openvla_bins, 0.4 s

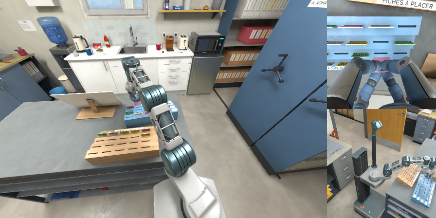R -195 -72 800, -3 68 74, -85 -41 34, 3, tips 0 -10 157, 11 0 157, 0 11 156, -12 0 156. Base. Camera 703, 0 -71 -70

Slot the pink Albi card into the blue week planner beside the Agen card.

128 144 156 128 128 128 0 128 128 128 128 128 128 128 128 128 128 128 128 128 128 128
